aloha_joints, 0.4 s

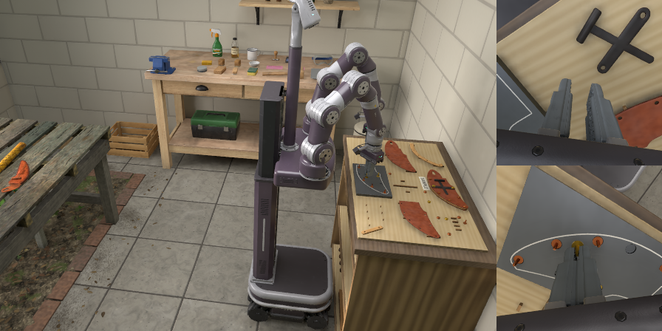R joints -35 6 37 110 -2 27 -3, 311 -15 80, 1 -2 -100, -64 76 -2, 3. L joints 11 12 19 126 0 22 -51, 337 243 89, 0 0 -100, 65 76 0, 20. Torso joints 694. Base. Camera -7 -1654 1097, -12 84 -53, 99 15 1
[0.192, 0.212, 0.338, 2.200, -0.001, 0.389, -0.893, 0.22, -0.619, 0.101, 0.642, 1.922, -0.040, 0.477, -0.045, 0.04, 0.694, 0.000, 0.000, 0.000]

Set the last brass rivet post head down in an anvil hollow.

[0.192, 0.212, 0.338, 2.200, 0.001, 0.389, -0.895, 0.22, -0.815, 0.219, 0.626, 1.801, -0.011, 0.492, 0.124, 0.00, 0.694, 0.000, 0.000, 0.000]
